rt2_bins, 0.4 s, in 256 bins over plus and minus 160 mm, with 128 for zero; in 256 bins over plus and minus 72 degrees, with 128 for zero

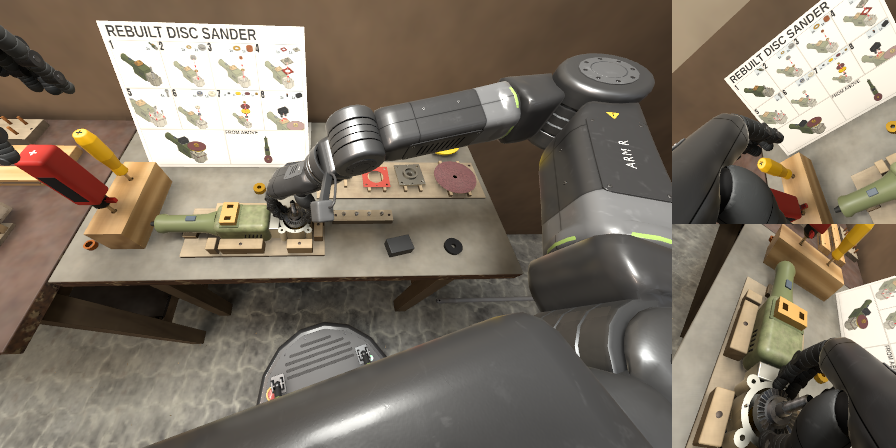R 389 -30 76, 0 0 -100, 51 86 0, 38, tips 15 18 125, 24 71 126, 6 71 125, -10 43 56, -22 42 51. L 437 220 315, 0 0 -100, -98 18 0, 96, tips 15 12 123, 21 -106 124, 4 -106 125, -13 -107 122, -28 -104 102. Base. Head -17 53. Camera 117 -21 489, 47 -18 -86, -30 -95 3

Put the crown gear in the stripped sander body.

0 128 128 128 128 128 128 148 128 116 130 129 135 129 128 135 130 128 128 128 128 128 128 128 128 128 128 128 128 0 128 128 128 128 128 128 128 128 128 128 128 128 128 128 128 128 128 128 128 128
